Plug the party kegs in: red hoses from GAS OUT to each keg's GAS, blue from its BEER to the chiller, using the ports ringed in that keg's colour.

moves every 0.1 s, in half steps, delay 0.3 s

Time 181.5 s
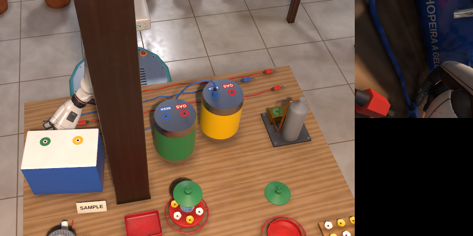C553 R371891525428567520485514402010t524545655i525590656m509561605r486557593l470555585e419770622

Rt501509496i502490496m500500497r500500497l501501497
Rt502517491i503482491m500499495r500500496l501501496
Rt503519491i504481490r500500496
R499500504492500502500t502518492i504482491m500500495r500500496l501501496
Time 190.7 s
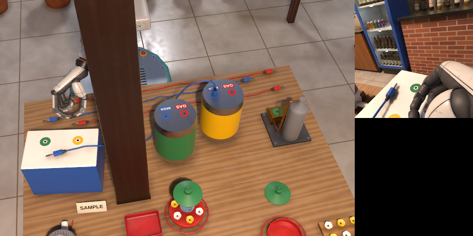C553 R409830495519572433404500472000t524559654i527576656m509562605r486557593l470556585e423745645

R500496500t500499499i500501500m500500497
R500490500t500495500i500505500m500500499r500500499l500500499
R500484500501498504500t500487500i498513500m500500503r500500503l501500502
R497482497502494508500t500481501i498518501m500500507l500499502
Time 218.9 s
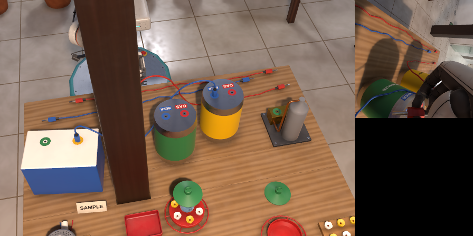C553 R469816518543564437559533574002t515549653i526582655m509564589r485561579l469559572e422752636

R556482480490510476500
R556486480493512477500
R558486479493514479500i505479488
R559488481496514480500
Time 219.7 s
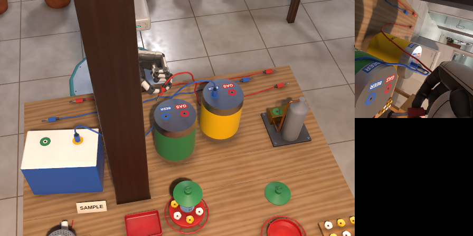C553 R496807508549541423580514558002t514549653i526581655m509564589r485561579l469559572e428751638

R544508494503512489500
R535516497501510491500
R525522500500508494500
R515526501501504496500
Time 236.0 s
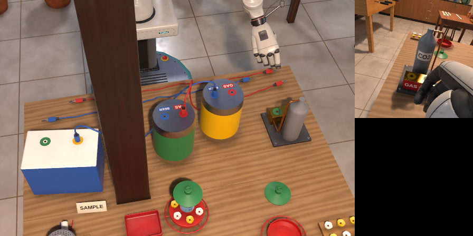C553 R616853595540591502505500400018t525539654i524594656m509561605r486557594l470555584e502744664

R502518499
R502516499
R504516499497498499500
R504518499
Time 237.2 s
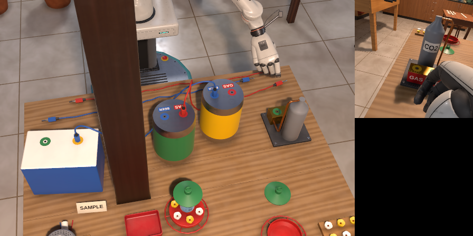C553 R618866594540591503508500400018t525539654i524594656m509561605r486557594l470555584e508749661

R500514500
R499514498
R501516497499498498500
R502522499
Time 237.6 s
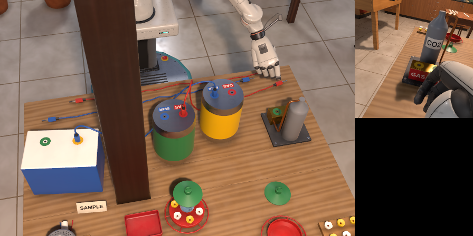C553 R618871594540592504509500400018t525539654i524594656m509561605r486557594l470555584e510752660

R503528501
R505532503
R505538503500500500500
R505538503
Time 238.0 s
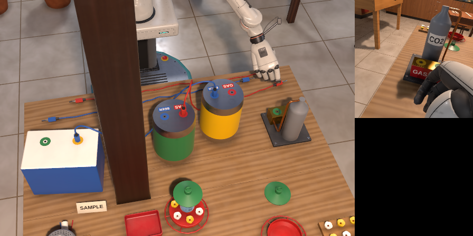C553 R619875593541591504510500401018t525539654i524594656m509561605r486557594l470555584e512753659

R506536504
R504530505
R501518502500498500500
hold
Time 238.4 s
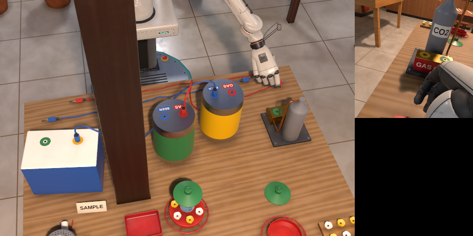C553 R621884593540591504511500401018t525539654i524594656m509561605r486557594l470555584e516758657

hold
R497496503
R499498504
R509508508499502498500
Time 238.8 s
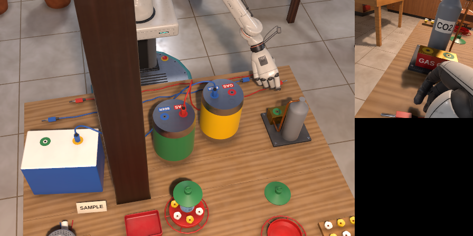C553 R621888594540591505512500401018t525539654i524594656m509561605r486557594l470555584e518761656

R516520510499504498500
R514524510500504500500
R509518508500504500500
R504512505
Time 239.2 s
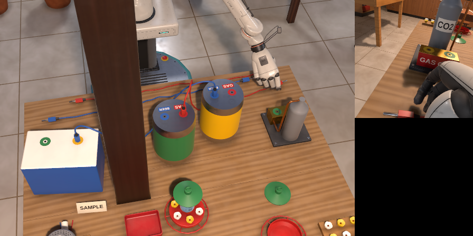C553 R622889595541591504511500401018t525539654i524594656m509561605r486557594l470555584e519761656

R501508502
hold
hold
Rt500503500i500498500
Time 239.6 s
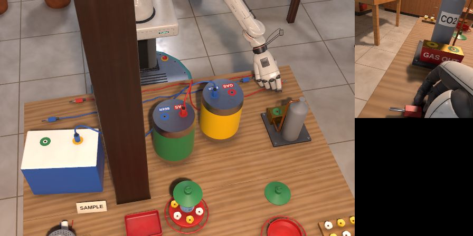C553 R625894596541591504508500400018t525539654i524594656m509561605r486557594l470555584e522765657

Rt500505500i500496500
hold
Ri501496500
Rt500502500i501496500
R498498501i500496500
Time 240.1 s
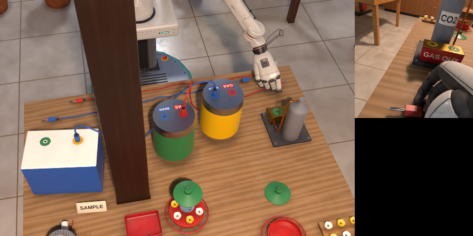C553 R625894596541591504508500400015t525541654i524592656m509561605r486557594l470555584e522766657

Rt500502500i500496500
Rt500503500i500501500
Rt500506497i501494497m500500499r500500498l500501499
Rt501514494i503485493m500500496r500500496l501501497
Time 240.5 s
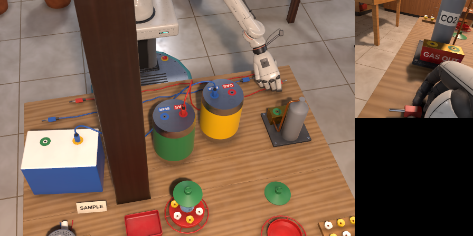C553 R625894596541591504508500400009t525544654i525588656m509561605r486557594l470555584e522766657

Rt501517492i503482491m500500495r500500496l501501496
Rt501512494i502487494m500500495r500500496l501501496
Rt500510496i501490496m500500495r500500496l501501496
Rm500500496r500500496l501501497
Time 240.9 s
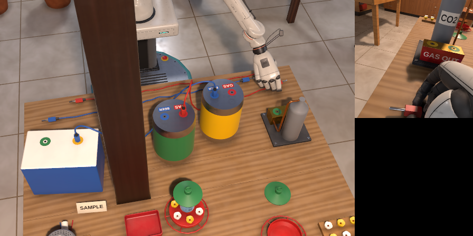C553 R625894596541591504508500400006t525547654i526586655m509561603r486557592l470556583e522766657

Ri502491497m500500496r500501496l500501497
Rt501511495m500500496r500501496l500501497
Rm500500496r500501496l500501497
R498496501t501512495i502489496m500501496r499501496l500501497
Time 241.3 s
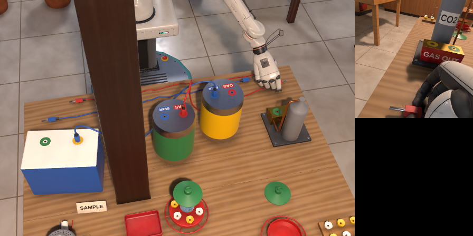C553 R625894596541591504508500400005t525547654i525585655m509561597r486557587l470557578e522766657

R498482501498500501500
R497466499m500502498r499502498l500501498
R497456497495496504500
R496458493492494509500
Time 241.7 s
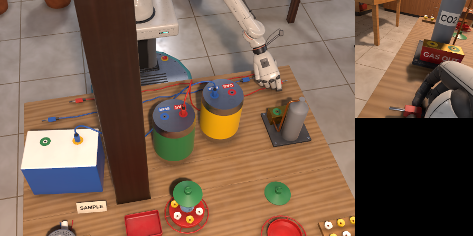C553 R625894596541591504508500400006t525547654i526585656m509562591r486558582l470559574e522765657

R495460491487490513500t501512495r500502499
R492464488484488516500
R491468484481486521500t501514494i501488494
R490474482480486523500t502516493i502486493
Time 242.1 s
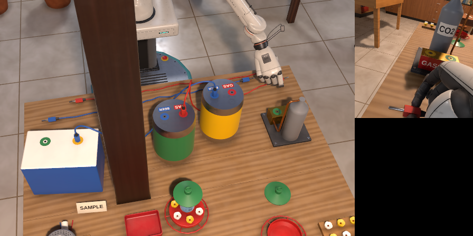C553 R624886595538593501511497401006t525547654i527584656m509564589r485560580l469560572e519762658

R490478482480484523500t502519492i503483492
R492478482480484523500t502521490i503481490
R491478480480486523500t503523488i503479488
R491478480480486523500t503526486i504477487
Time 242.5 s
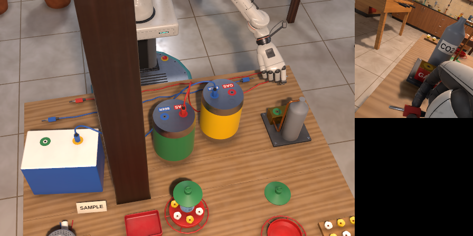C553 R622880591524597491522486404005t525548654i526584656m509564589r486561579l469560572e518760659

R493476479482486523500
R493474479482488523500
R493474479483488520500
R493472479485488519500
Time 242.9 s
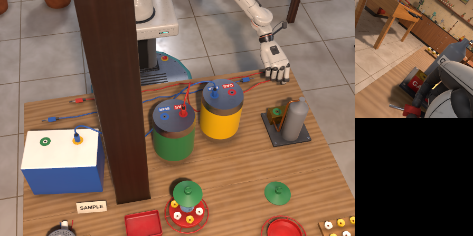C553 R619875585508597479537477410004t526548655i526583655m509564589r486561579l469560572e519760660

R495470477485490518500
R496470476487492517500t502524487i502480489m500500499
R495472478487492517500i502479488
R497472478488490516500i503480489
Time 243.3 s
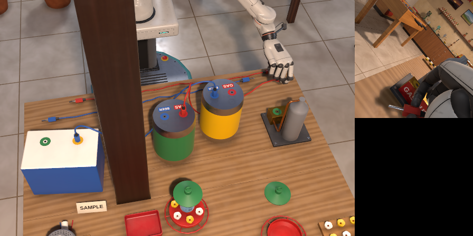C553 R617870580494594467549474417004t526548655i528583656m509564589r486561579l469560572e519760659

R496476476488492516500
R496480474488492514500t502522488i503482490
R496484474488492514500t503525487i504479489
R495484472488492516500t503526486i504478488
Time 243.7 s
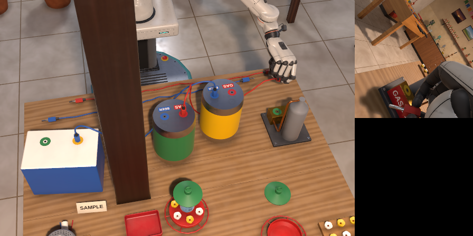C553 R617864574485589458559474423004t526548655i526583655m509564589r486561579l469560572e519761659

R495488472488492516500
R495490470488490516500
R494488468487490517500
R494490468487490519500
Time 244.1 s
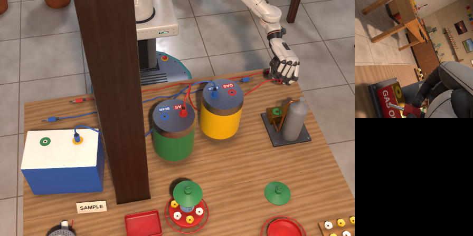C553 R616860567477583449566475429004t526548655i526583655m509564589r486561579l469560572e521763657

R494488468485490519500
R494486468485490519500
R494484468485488519500
R491484467484488522500
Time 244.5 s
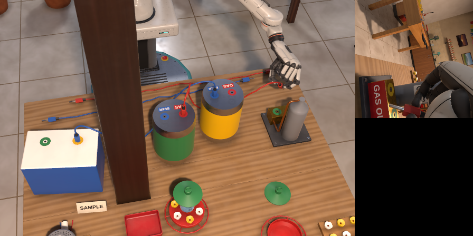C553 R614857558469573439575480438004t526548655i527583655m509564589r486561579l469560572e522767655

R491482467484488522500
R494482468484488522500
R493484471484488522500
R493490471485488519500
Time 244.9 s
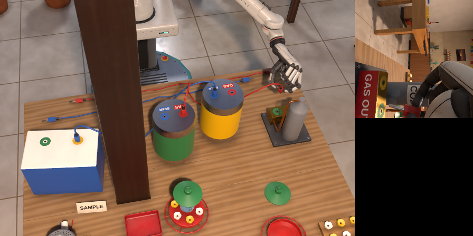C553 R613854551464562430582485445004t526548655i527583655m509564589r486561579l469560572e523769653

R494494475487490517500
R496502480490492514500t502524487i503481490
R496510489493494511500t502523487
R496516493494496508500t502519490i501485493m500501498r500501498l500501499
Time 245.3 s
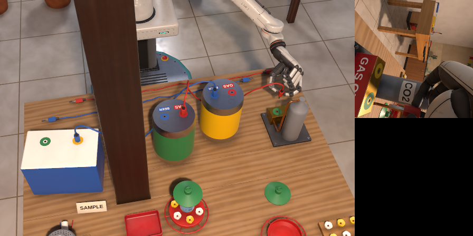C553 R612851544462547420589494454004t526548655i527583655m509564589r486561579l469560572e523771651

R497518497t501515492i497489495l500501498
R497520499498498501500t501512493i497491496l500500499
Rm500500501r499500500l501499501
R499500503498500501500t501512494
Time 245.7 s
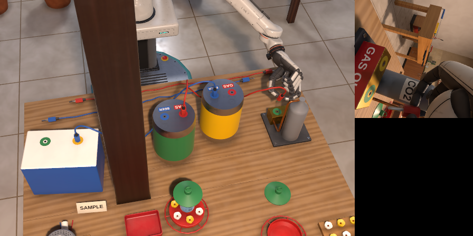C553 R612853540462539416591499458004t526548655i530583656m509564588r486561579l469560572e524774649

R499496503t501515493i502488495r500500501
Rt501512494i502491496
Rm500500501
Rt500512494i502490496
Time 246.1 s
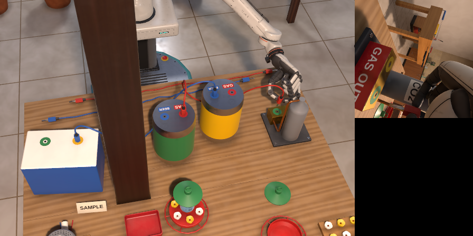C553 R612855540462537415591499459005t526548654i525584656m509565588r485562578l469560571e525776649

hold
hold
R499510503494500494500
R499522504486500490500
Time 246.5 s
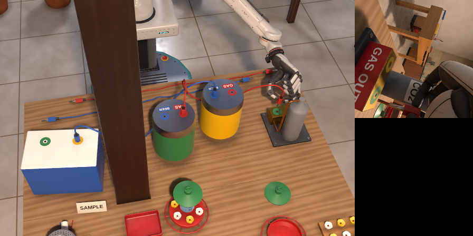C553 R612856540462537415591499459005t527548654i526584656m509565589r486562579l469560572e525776649

R502532506486500490500t500513494i502489495
R502530506489500491500t500516492i502486493
R499526503t501518491i503484491
R496520501t501521490i504481490
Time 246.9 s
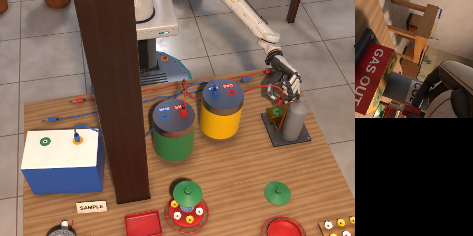C553 R612858540463535414591494459005t526548654i526584657m509565589r486562579l469560572e526778648

R496516501498500501500t501523488i504479489
R498516501t501519490i502483491m500500499
R499512503t500517491i499484492
Rt501520489i499481490
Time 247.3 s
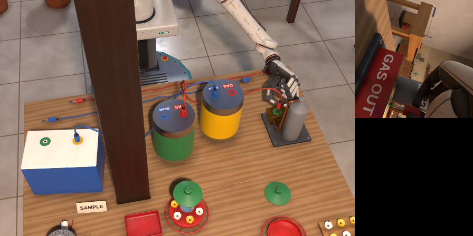C553 R612864540465532412591488459005t526548654i527584656m509565589r486562579l469560572e528782648

Rt503522488i503479489m500500501
Rt504525486i504478487
hold
Ri501477487
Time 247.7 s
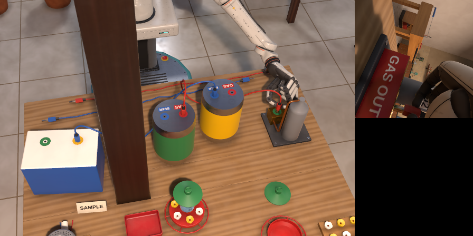C553 R612866540465531412591488459004t524549654i525583656m509565588r486562579l469560572e529784648

hold
hold
hold
hold
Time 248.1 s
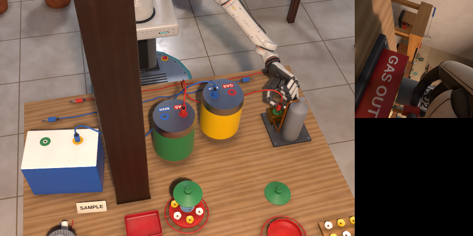C553 R613866540465531412591487459004t525549655i530583655m509565589r486562579l469560572e529784647

hold
R495512504
R495520504t504519490i501482492
R494514502t502507497i500494498
R494506502t500499500i499500500
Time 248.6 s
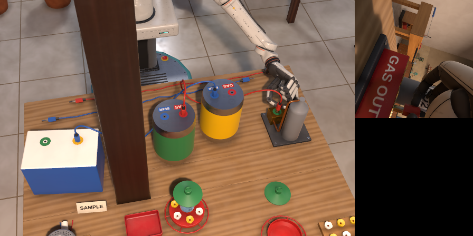C553 R613866540465531412591488459004t525549654i529583655m509565589r486562579l469560572e529784648

Rt500499500i499501500
R496496501t500498499i500501499
R496494501t500498499i500502499
R496490501t500495500i500505500m500499502r500499502l500499502
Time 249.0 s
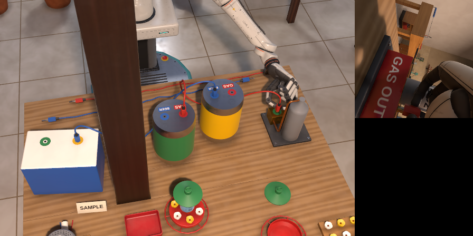C553 R612868540465531412591488459006t525547655i528584656m509565589r486562579l469560572e529785647

R496482499i499506500m500499508l501496504
R496474495t500505500i497499501m500498516r500496514l501496513
R497470497t499508500
R498472501l501500507
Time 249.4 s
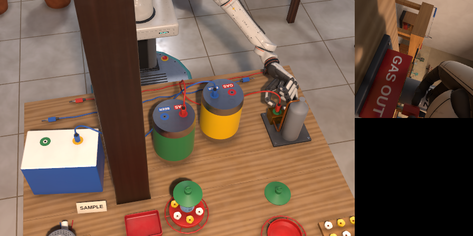C553 R612867540465531412591488459012t525543654i528589656m509564590r486561580l469559573e529785647

R499482503t500499500i500495500
Ri500495500
R498500501i500495500
Ri500499500
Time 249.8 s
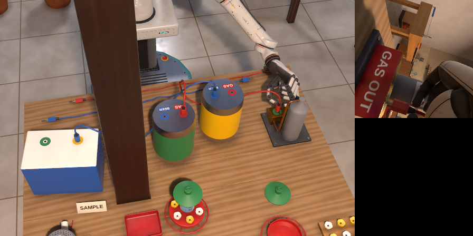C553 R612862539465531412591488460003t524550655i525587657m509562605r486557593l470555585e528781648

R498500501t501507498i501494497m499500498r500500499l500500499
R499502503t500503500i500497500m499500500r500500501l501500500
R497506503t500505501r500500501
R496510501t501504499i501496499m500500501r499500500
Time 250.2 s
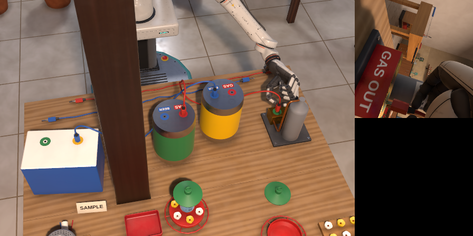C553 R612862539465531412591488459004t524547654i526582657m509562605r486557593l470555584e528781648

R496516501t502512494i503488493m500500496r500500496l500500497
R494522502t502512493l501500496
R490534503t503514494i502486492m500500495r500500496
R488544502t504514494i502485492m500500496r500500496l501501496
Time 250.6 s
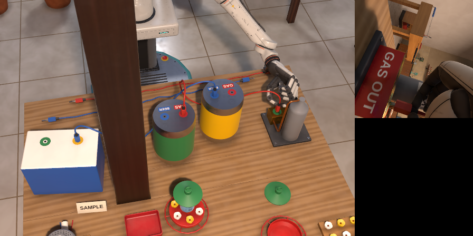C553 R612864539465531412591488459000t523552654i527579656m509562603r486557593l470555584e528783647

R488546502t505516493i503483491m500500496r500500496
R488542502t505517492i504482490m500500496r500501496l500501497
R489528504t505515493i503482491m500500496r500501496l500501497
R489528504t505514493i503483491m500500496r500501496l500501497
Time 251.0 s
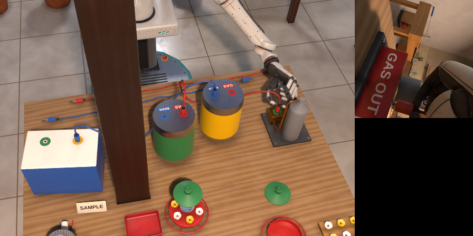C553 R611867539465532412590487460000t522554653i526580656m509562598r486557588l470556579e528784647

Rt505513494i503484492m500500496r499501496l500501497
R492524502t504509496i502488494
R496510501t502503499i501495499m500500501r500500501l500500501
R499494503t500499500i500500501m500500503r501499503
